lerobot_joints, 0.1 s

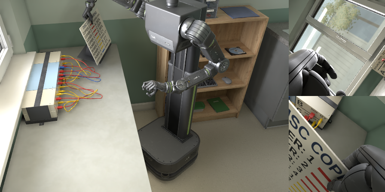R joints 126 20 98 108 -102 -60 -86, 222 -595 1080, -28 25 -93, 70 -61 -37, 0, tips 13 34 104, 18 44 106, 3 42 105, -10 41 101, -23 40 91. L joints -44 8 -6 128 -54 22 42, 338 105 934, 83 -27 -49, -37 40 -84, 13, tips 14 -21 90, 14 -57 92, 5 -36 62, -8 -34 56, -18 -33 50. Torso joints 784. Base. Camera 1077 945 1783, -52 -59 -62, -75 66 1
{"right_j1.pos": 126.0, "right_j2.pos": 20.0, "right_j3.pos": 97.7, "right_j4.pos": 108.3, "right_j5.pos": -101.6, "right_j6.pos": -60.1, "right_j7.pos": -85.7, "right_grip.pos": 0, "right_thumb_x.pos": 13.4, "right_thumb_y.pos": 34.2, "right_thumb_z.pos": 104.1, "right_index_x.pos": 17.7, "right_index_y.pos": 43.9, "right_index_z.pos": 105.5, "right_middle_x.pos": 2.6, "right_middle_y.pos": 42.0, "right_middle_z.pos": 104.9, "right_ring_x.pos": -10.5, "right_ring_y.pos": 40.8, "right_ring_z.pos": 100.7, "right_little_x.pos": -22.5, "right_little_y.pos": 40.2, "right_little_z.pos": 91.2, "left_j1.pos": -44.2, "left_j2.pos": 7.6, "left_j3.pos": -5.5, "left_j4.pos": 128.1, "left_j5.pos": -53.8, "left_j6.pos": 22.4, "left_j7.pos": 41.8, "left_grip.pos": 16, "left_thumb_x.pos": 14.2, "left_thumb_y.pos": -21.4, "left_thumb_z.pos": 90.3, "left_index_x.pos": 14.2, "left_index_y.pos": -57.4, "left_index_z.pos": 91.6, "left_middle_x.pos": 4.8, "left_middle_y.pos": -36.1, "left_middle_z.pos": 62.0, "left_ring_x.pos": -8.3, "left_ring_y.pos": -33.7, "left_ring_z.pos": 55.8, "left_little_x.pos": -17.8, "left_little_y.pos": -33.0, "left_little_z.pos": 50.2, "t1.pos": 783.8, "forward.pos": 0.0, "left.pos": 0.0, "turn_left.pos": 0.0}

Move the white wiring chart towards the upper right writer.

{"right_j1.pos": 126.9, "right_j2.pos": 20.7, "right_j3.pos": 98.6, "right_j4.pos": 106.4, "right_j5.pos": -103.1, "right_j6.pos": -61.4, "right_j7.pos": -92.9, "right_grip.pos": 0, "right_thumb_x.pos": 17.3, "right_thumb_y.pos": 74.8, "right_thumb_z.pos": 75.0, "right_index_x.pos": 14.9, "right_index_y.pos": 17.5, "right_index_z.pos": 89.1, "right_middle_x.pos": 4.1, "right_middle_y.pos": 29.9, "right_middle_z.pos": 97.9, "right_ring_x.pos": -9.5, "right_ring_y.pos": 39.5, "right_ring_z.pos": 99.7, "right_little_x.pos": -22.5, "right_little_y.pos": 40.3, "right_little_z.pos": 91.2, "left_j1.pos": -44.2, "left_j2.pos": 7.5, "left_j3.pos": -5.5, "left_j4.pos": 128.1, "left_j5.pos": -53.8, "left_j6.pos": 22.5, "left_j7.pos": 41.8, "left_grip.pos": 16, "left_thumb_x.pos": 14.1, "left_thumb_y.pos": -21.1, "left_thumb_z.pos": 90.7, "left_index_x.pos": 14.3, "left_index_y.pos": -57.4, "left_index_z.pos": 91.4, "left_middle_x.pos": 4.8, "left_middle_y.pos": -36.2, "left_middle_z.pos": 62.2, "left_ring_x.pos": -8.4, "left_ring_y.pos": -33.8, "left_ring_z.pos": 55.7, "left_little_x.pos": -17.7, "left_little_y.pos": -33.0, "left_little_z.pos": 50.3, "t1.pos": 784.0, "forward.pos": 0.0, "left.pos": 0.0, "turn_left.pos": 0.0}
